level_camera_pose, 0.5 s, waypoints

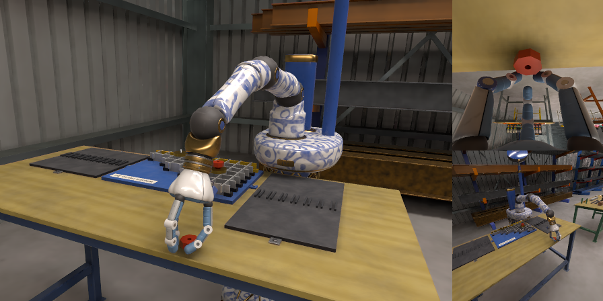R -84 328 557, -19 91 -36, 57 -20 -80, 22, tips 0 -19 146, 16 10 147, -17 10 147. Base. Camera 1207, 1 23 97, 100 -3 0
R479582389481591464557480420022t500500500i500500500m500500500 B500500500

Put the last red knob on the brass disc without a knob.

R480585391481591464556480420023
